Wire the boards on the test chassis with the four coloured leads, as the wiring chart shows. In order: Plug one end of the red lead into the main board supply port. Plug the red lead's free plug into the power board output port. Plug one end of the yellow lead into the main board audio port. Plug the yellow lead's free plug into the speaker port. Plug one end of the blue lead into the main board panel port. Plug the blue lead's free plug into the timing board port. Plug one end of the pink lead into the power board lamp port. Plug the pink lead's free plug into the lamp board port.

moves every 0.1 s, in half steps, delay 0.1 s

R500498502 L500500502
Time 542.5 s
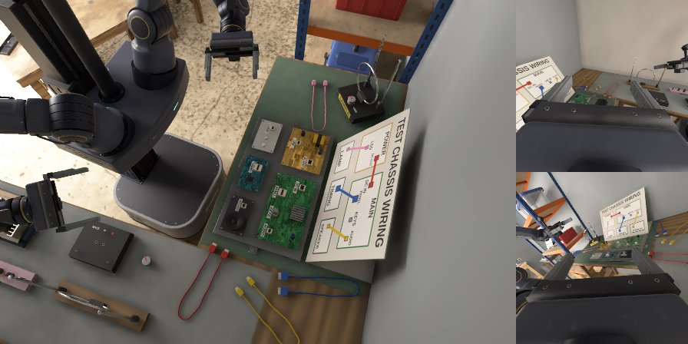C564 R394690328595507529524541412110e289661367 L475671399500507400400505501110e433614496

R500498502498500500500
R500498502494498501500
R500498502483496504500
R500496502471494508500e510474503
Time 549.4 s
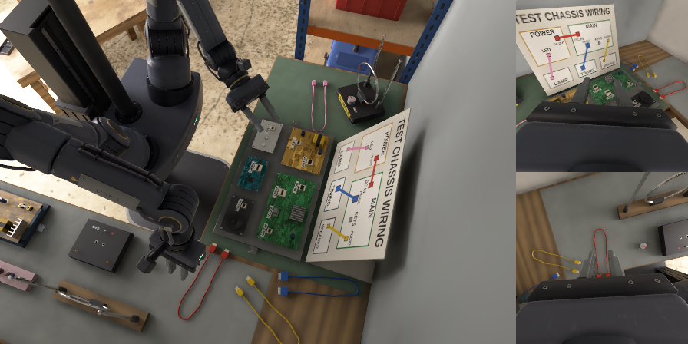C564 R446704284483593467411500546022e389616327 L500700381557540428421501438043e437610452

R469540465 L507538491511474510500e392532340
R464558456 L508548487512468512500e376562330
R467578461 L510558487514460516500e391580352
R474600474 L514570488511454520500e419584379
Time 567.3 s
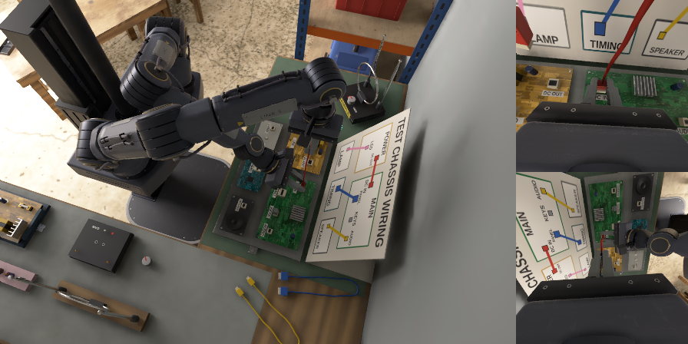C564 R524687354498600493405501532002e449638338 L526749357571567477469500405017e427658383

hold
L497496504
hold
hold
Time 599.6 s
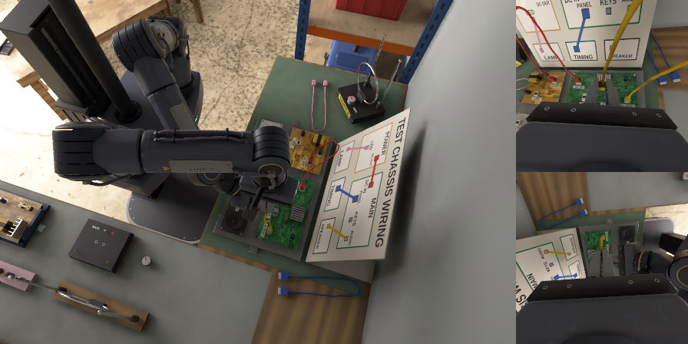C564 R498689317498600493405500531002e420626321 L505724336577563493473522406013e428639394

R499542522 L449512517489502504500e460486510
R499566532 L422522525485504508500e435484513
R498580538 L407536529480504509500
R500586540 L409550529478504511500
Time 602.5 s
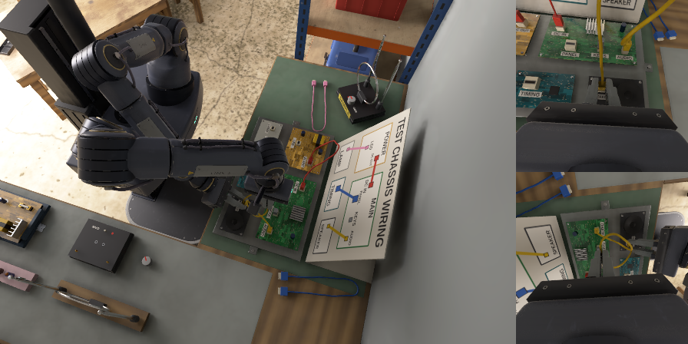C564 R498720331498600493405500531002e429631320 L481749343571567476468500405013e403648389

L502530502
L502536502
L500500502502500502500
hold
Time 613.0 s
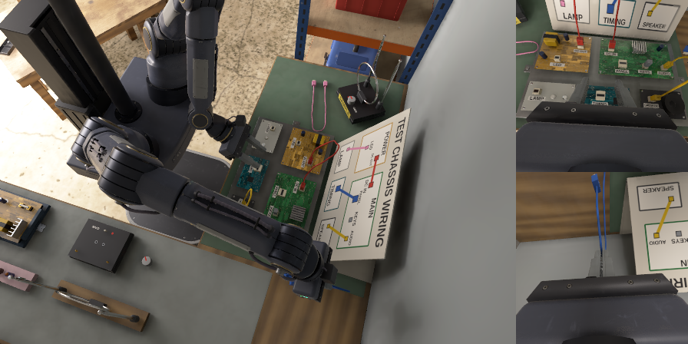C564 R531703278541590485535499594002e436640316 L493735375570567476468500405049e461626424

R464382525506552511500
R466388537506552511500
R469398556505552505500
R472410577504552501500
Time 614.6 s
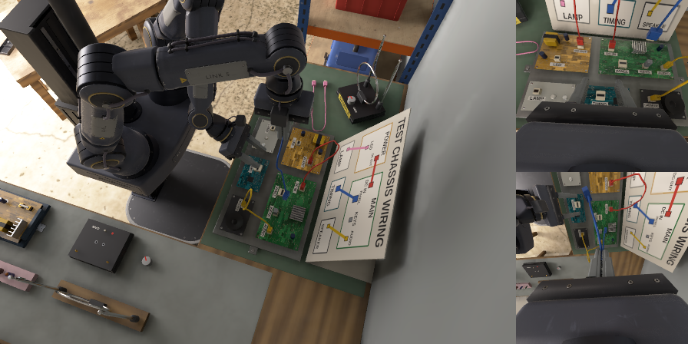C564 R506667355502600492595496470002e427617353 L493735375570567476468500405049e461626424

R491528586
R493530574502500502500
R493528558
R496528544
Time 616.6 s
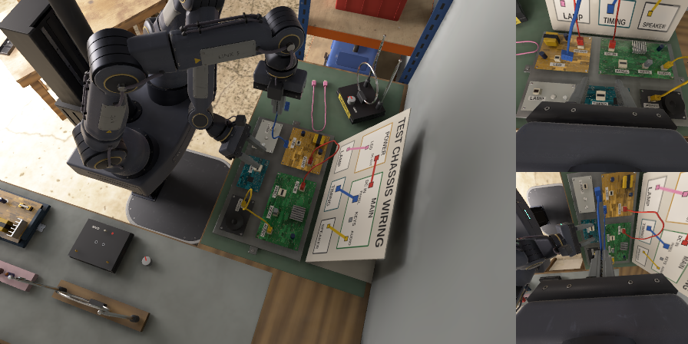C564 R504678378498600494595500468002e430617362 L493735375570567476468500405049e461626424

hold
hold
hold
hold
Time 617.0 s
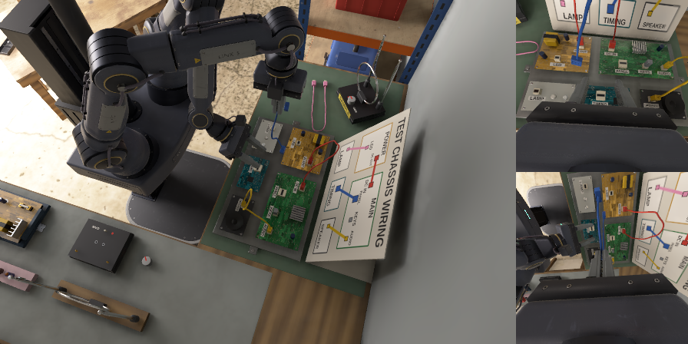C564 R504678378498600494595500468002e430617362 L493735375570567476468500405049e461626424

hold
hold
hold
hold
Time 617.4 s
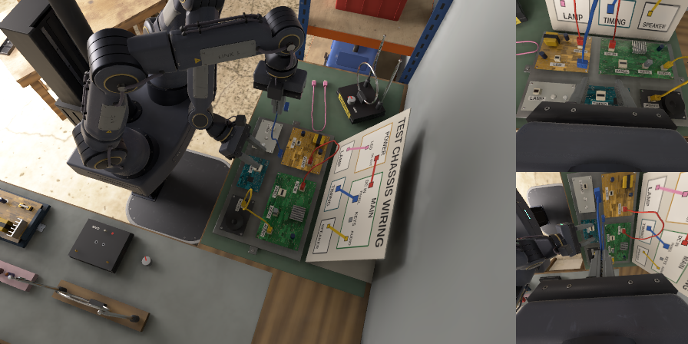C564 R504678378498600494595500468002e430617362 L493735375570567476468500405049e461626424

hold
hold
hold
hold
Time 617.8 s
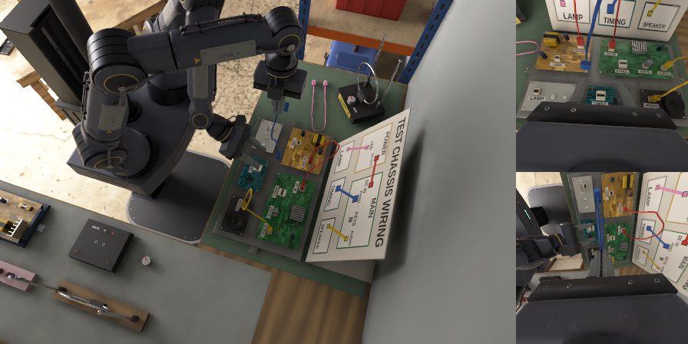C564 R504678378498600494595500468002e430617362 L493735375570567476468500405049e461626424

hold
hold
hold
hold
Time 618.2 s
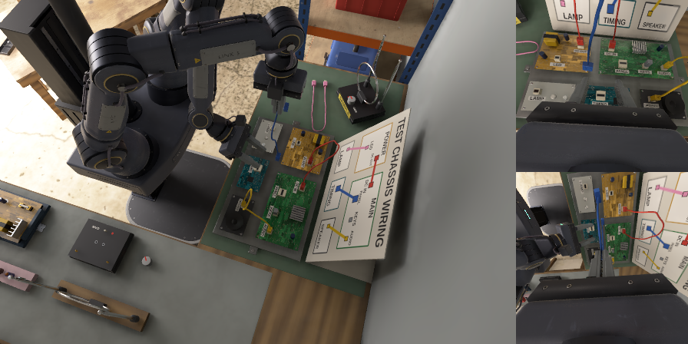C564 R504678378498600494595500468002e430617362 L493735375570567476468500405049e461626424

hold
hold
hold
hold
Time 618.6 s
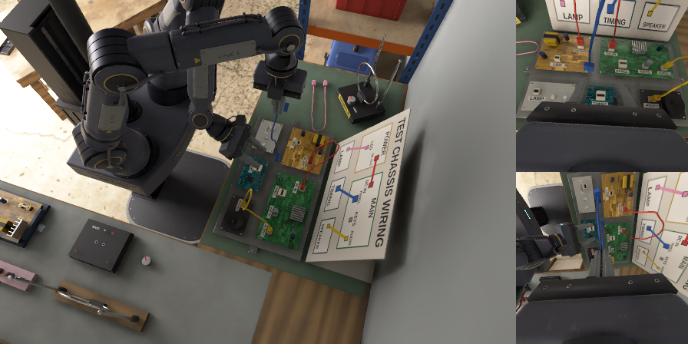C564 R504678378498600494595500468002e430617362 L493735375570567476468500405049e461626424

hold
hold
L519510511506500499500
L539520522512502498500
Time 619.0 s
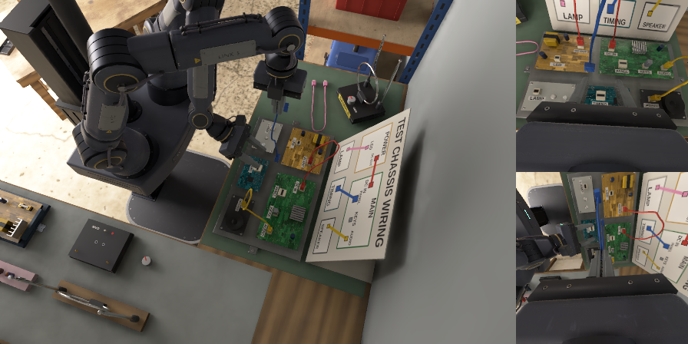C564 R504678378498600494595500468002e430617362 L493736375570568476468500405049e461626424

L553524522514502498500
L552520516510502499500
L542510506506502499500
L527502498
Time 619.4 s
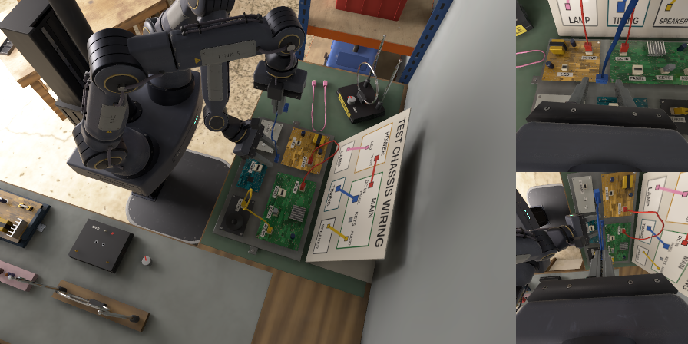C564 R505679378498600494595500468002e430617362 L504740379570569482467509406049e466629424

L513500496
L504500499
hold
hold
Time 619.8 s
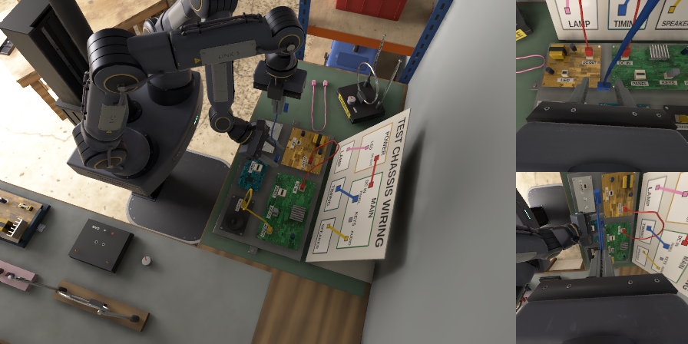C564 R504678378498600494595500468002e430617362 L507741379570569482466510406049e467630424

hold
hold
L498498500
hold
hold
L498498500500500500460
L498498500500500500460
L498498500500500500460
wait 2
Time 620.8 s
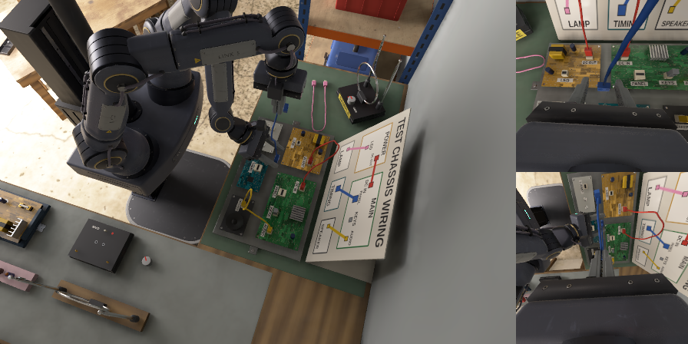C564 R504678378498600494595500468002e430617362 L507741378570569482466510406042e467630424

L498500502500500500465
hold
hold
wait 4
R500502484 L502500476496498499500
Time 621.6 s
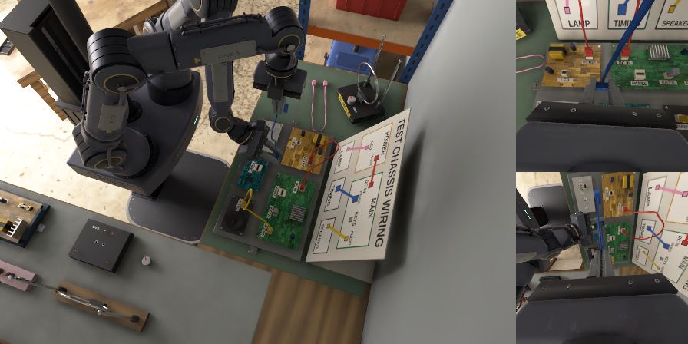C564 R504678378498600494595500468002e430617362 L507741378570569482466510406022e467630424

R503506464 L504502446492498499500
R507510442 L506506416488498498500
R506512430 L508508402486498498500
R507514426 L509510414488498498500
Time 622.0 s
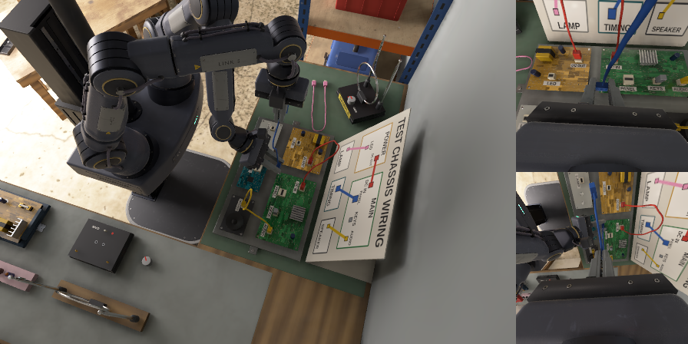C564 R506680371498600494595500468002e430617359 L508742368571568479468505405022e468634419

R509514428 L507510438492500499500
R507510442 L505510464
R504506458 L503510482
R502504474 L499506494
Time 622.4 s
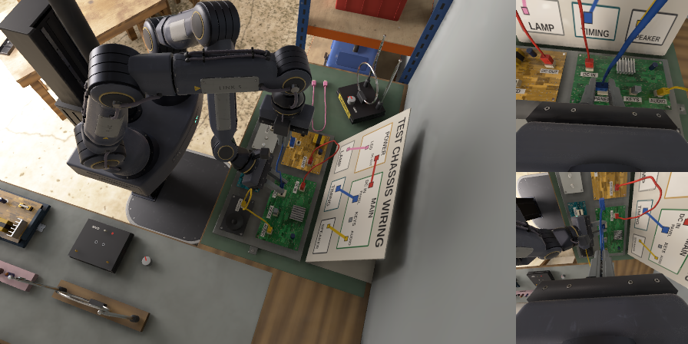C564 R508683356498600494595500468002e431618354 L510744354571566476468500405022e468641412

R500502484
hold
L500498502
hold
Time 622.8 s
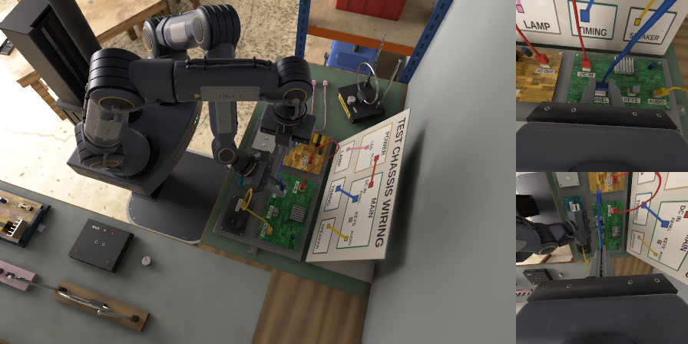C564 R508684352498600494595500468002e431619352 L510745353571566476468500405022e468642411

hold
R500500502
hold
L500502502
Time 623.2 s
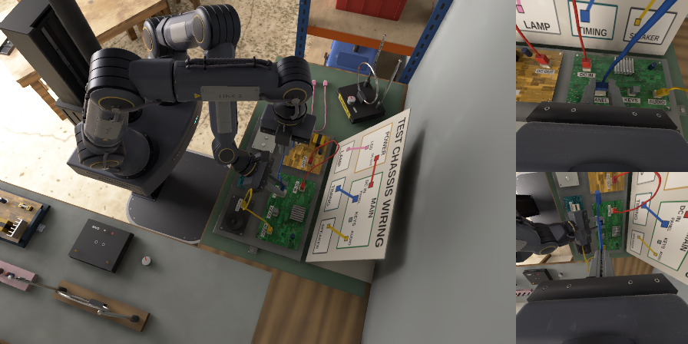C564 R508684352498600494595500468002e431619352 L510745353571566476468500405022e468642411

L500504502
L502508502
L502508502
R498498502 L502508502
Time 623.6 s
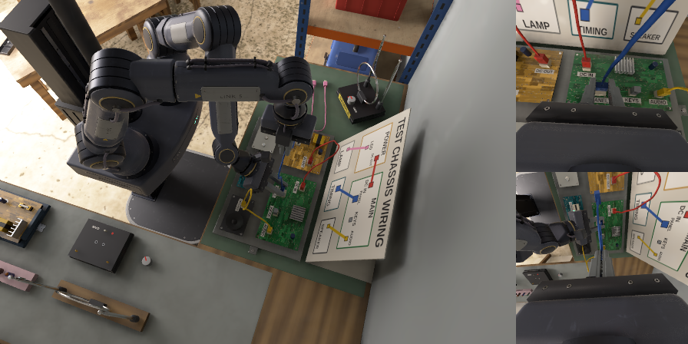C564 R508684352498600494595500468002e431619352 L511746353571566476468500405022e469642411

L500512502
L500516502502500502500
L500520502502500502500
L500524502
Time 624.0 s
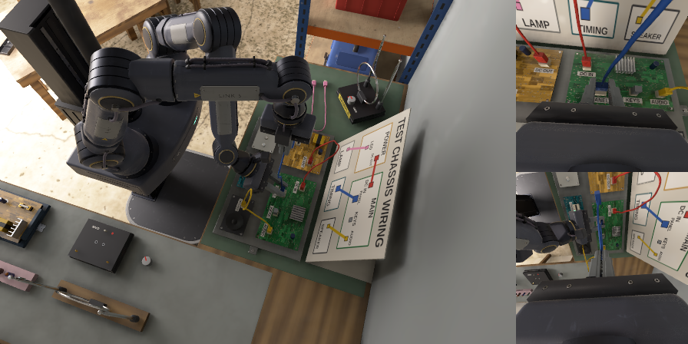C564 R508684352498600494595500468002e431619352 L511747353572565476468500405022e469643410

L500522502
L500524502
L500528502
L500534502
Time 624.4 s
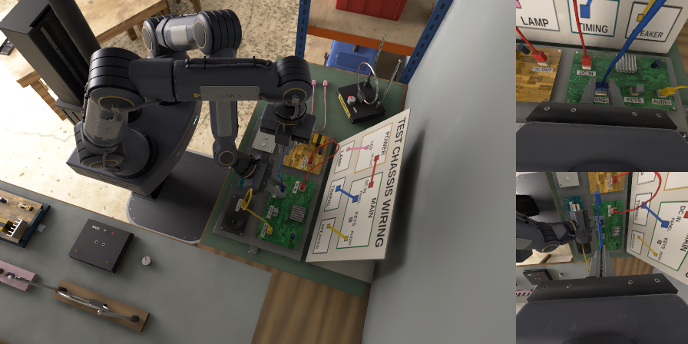C564 R508684352498600494595500468002e432619352 L511748353572565476468500405022e469644409

L500538502
R500500500 L500500500500500502500
L500500500501500504500
hold
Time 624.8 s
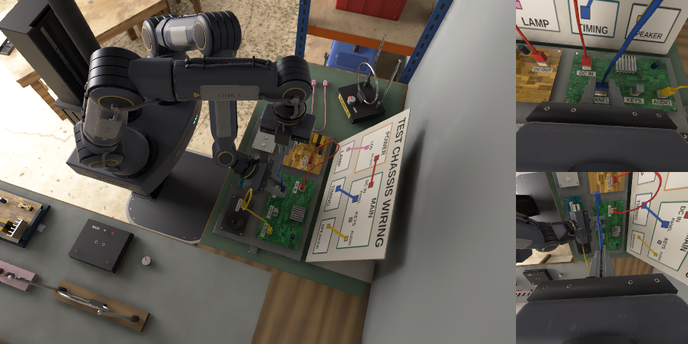C564 R508684352498600494595500468002e432619352 L511748353573563476469500405022e469645409

hold
hold
hold
L498498502502500502500
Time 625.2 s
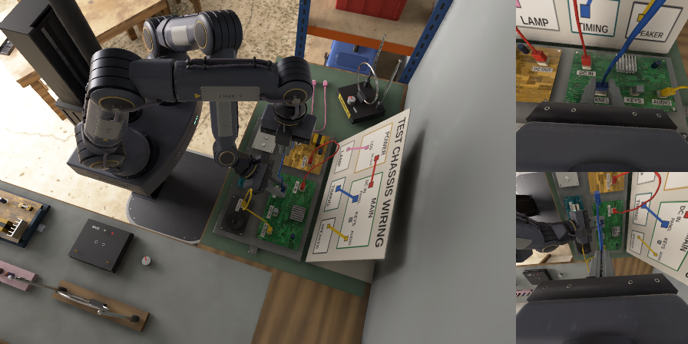C564 R508684352498600494595500468002e431619352 L511748353572565476469500405022e469644409

L500496502
hold
hold
L498496502500500500500
hold
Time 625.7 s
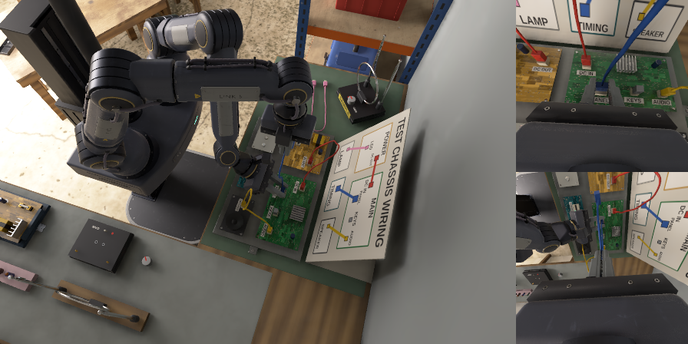C564 R508684352498600494595500468002e431619352 L511748353571566476469500405022e470644410

hold
hold
hold
L497494504
hold
hold
L498498502
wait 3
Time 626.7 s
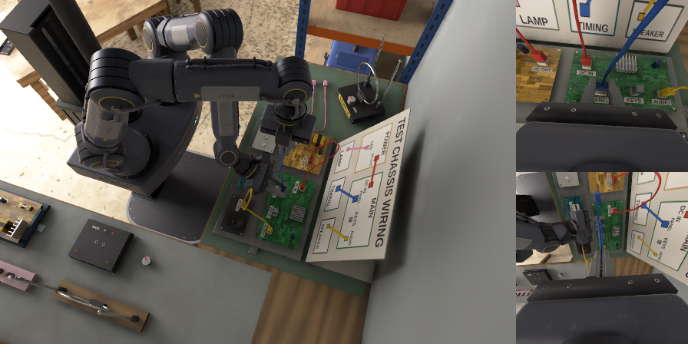C564 R508684352498600494595500468002e431619352 L511748353571566476469500405022e470644410

L498498502500500500510
L498498502500500500507
hold
hold
hold
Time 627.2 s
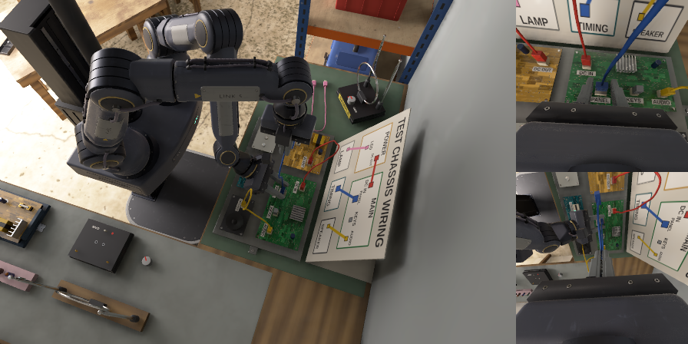C564 R508684352498600494595500468002e431619352 L511748353571566476469500405029e470644410

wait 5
L500500502
hold
L500500502
hold
hold
R498498502502500510500 L483480508500500500520
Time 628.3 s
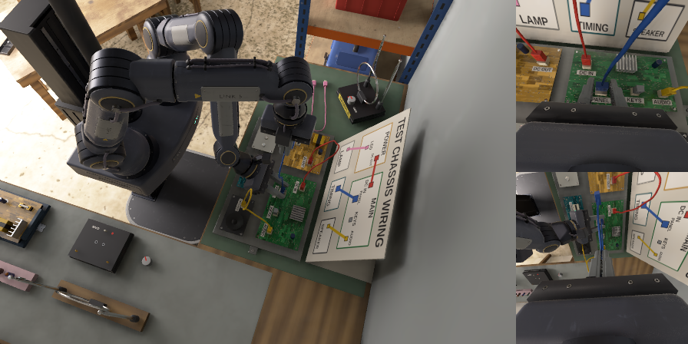C564 R508684352498600494595500468002e431619352 L511749353571566476469500405029e470644410

R500498502507500521500 L467456517
R500500502508500526500 L463432533509500497500
R498500502509500524500 L467416546517500494500
R498498502507500519500 L480408554525500494500
